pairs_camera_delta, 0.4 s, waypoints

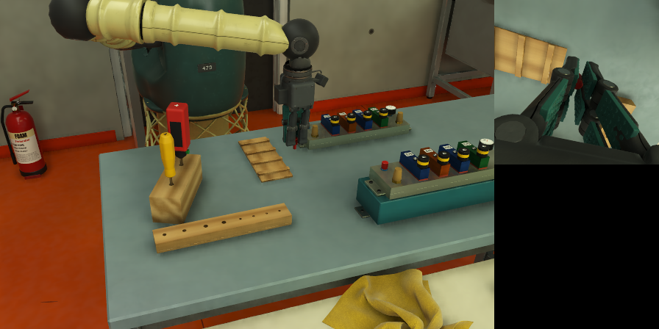R 113 -67 1155, 2 85 52, 29 49 -82, 8. Base. Camera 677, -2 -85 -52

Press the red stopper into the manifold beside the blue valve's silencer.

position x=+51 y=-77 z=+119 rotation rx=+0.0 ry=+0.4 rz=+0.3 grip=-8 | base forward=+0 left=+0 turn_left=+0.0
